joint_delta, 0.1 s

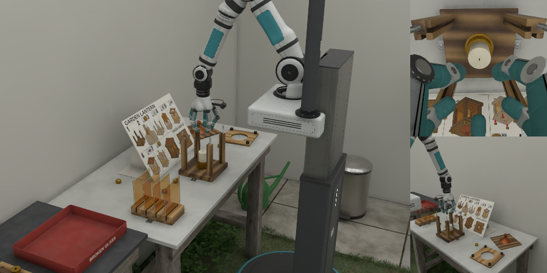R joints -5 25 132 -1 23 -30, 441 35 219, 0 -1 -100, 81 58 0, 54, tips 0 -35 147, 33 -11 147, 20 28 147, -21 28 147, -33 -11 147. Torso joints 839. Base. Camera -481 1839 1073, 41 -82 -41, -89 -45 -1

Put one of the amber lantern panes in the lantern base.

R501467501501534498501t500500500i500500500m500500500r500500500l500500500 B500500500
